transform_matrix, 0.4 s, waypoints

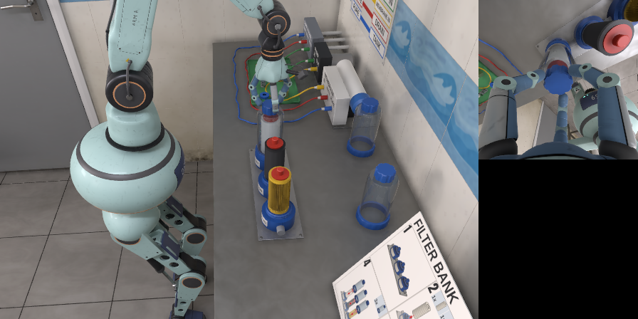R 355 46 241, -1 0 -100, -86 -50 0, 49, tips 0 -32 146, 32 8 146, -22 24 146. Base. Camera 248 -941 931, 1 74 -68, 100 -4 -3
matrix: 0.503 -0.864 -0.006 0.355 -0.864 -0.503 0.005 0.046 -0.007 0.003 -1.000 0.241; gripper: 0.049; thumb: 0.000 -0.032 0.146; index: 0.032 0.008 0.146; middle: -0.022 0.024 0.146
base: 0.000 0.000 0.000

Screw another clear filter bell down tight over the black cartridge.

matrix: 0.834 -0.552 -0.012 0.401 -0.552 -0.834 -0.010 0.052 -0.004 0.015 -1.000 0.284; gripper: 0.075; thumb: 0.000 -0.045 0.146; index: 0.040 0.021 0.146; middle: -0.039 0.024 0.147
